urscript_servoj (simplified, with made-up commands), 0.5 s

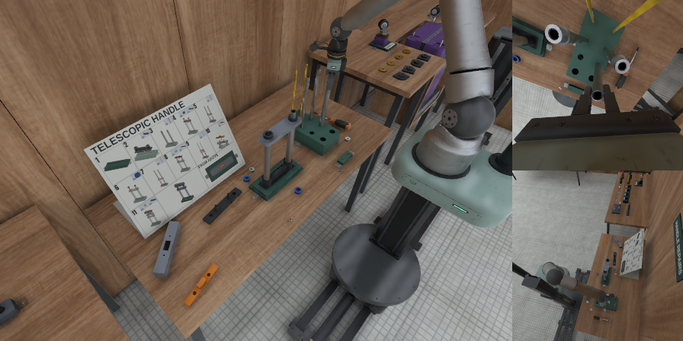R joints 125 37 26 105 -22 43 -27, -91 -490 957, 0 0 -100, -87 -49 0, 20. Torso joints 584. Base. Camera 897 41 1633, -49 -46 -74, -69 72 0
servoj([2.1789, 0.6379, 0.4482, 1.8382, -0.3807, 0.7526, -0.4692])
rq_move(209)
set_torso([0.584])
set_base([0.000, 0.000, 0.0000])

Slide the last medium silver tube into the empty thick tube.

servoj([2.1951, 0.5853, 0.4691, 1.8227, -0.3435, 0.8168, -0.4983])
rq_move(253)
